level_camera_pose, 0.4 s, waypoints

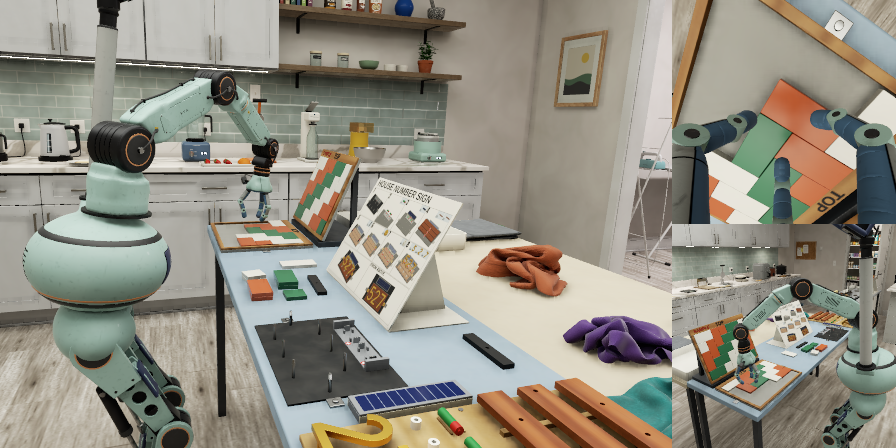R -285 371 1816, -14 99 -5, 93 15 33, 61, tips 0 -39 147, 34 19 147, -34 17 147. Base. Camera 1232, 1 21 98, 100 -3 0
R429593704486599495593515533061t500500500i500500500m500500500 B500500500

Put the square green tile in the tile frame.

R436585678487599492583515553064t500499500i502502499m499504499
